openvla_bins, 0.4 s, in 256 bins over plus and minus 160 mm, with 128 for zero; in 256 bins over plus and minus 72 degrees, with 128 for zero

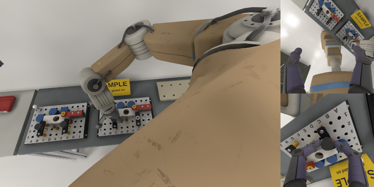R -132 128 656, 1 49 87, -90 -38 22, 27, tips 0 -22 146, 0 22 146. L -343 -16 234, 0 50 87, 66 -65 38, 126, tips 0 75 146, 0 -74 147. Base. Head -49 60. Camera 723, 0 -50 -87

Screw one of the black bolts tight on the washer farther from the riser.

127 128 128 128 87 54 84 128 120 128 128 135 129 128 128 128 128 128 128 255 128 128 128 128 128 128 128 128 128 128 128
